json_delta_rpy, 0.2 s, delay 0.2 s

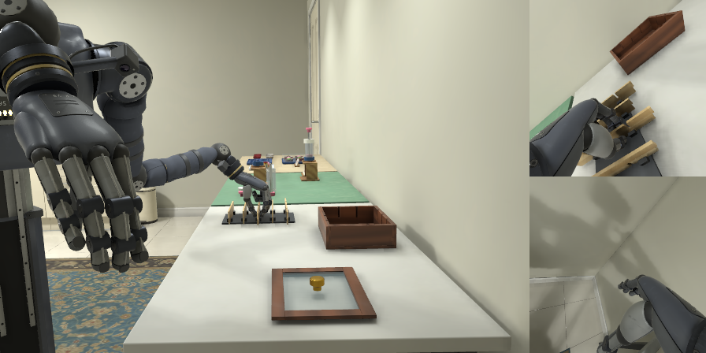R 603 -96 243, 0 0 -100, 100 0 0, 96, tips 15 -12 123, 21 106 124, 4 106 125, -13 107 122, -28 104 102. L -5 701 29, 5 5 -100, -72 -69 -7, 6, tips 15 -37 124, 24 -58 125, 6 -58 125, -10 -40 66, -21 -39 60. Base. Camera 983 -268 354, -69 70 -15, 72 70 -3

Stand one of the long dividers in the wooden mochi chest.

{"left": {"grip": 0.00, "thumb": {"thumb_x": 0.1, "thumb_y": 2.4, "thumb_z": 0.2}, "index": {"index_x": 0.0, "index_y": 2.9, "index_z": 0.1}, "middle": {"middle_x": 1.1, "middle_y": -3.2, "middle_z": 0.2}}}
